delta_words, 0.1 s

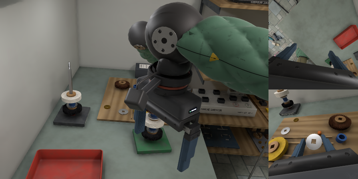R 88 703 1312, -84 54 -10, -15 -5 99, 55. L 67 302 349, 0 100 0, -61 0 79, 110. Base. Camera 777, 3 48 88, 100 -6 0

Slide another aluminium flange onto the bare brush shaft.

R up 16 tipaway 0 close 10 L right 0 tipaway 0 B500500500
